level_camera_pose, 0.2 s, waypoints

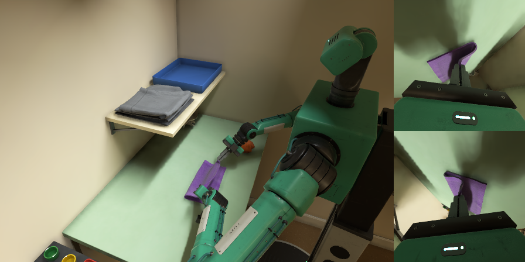R 139 885 1041, -69 67 -28, 73 62 -30, 2. L 35 896 800, -24 63 74, -73 -62 29, 3. Base. Camera 953, 1 56 83, 100 -2 0
R535721510431567472573562470002 L509724450476563574427438529003 B500500500

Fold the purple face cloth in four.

R537724509430566474571564471001 L511726449473563573429436529000
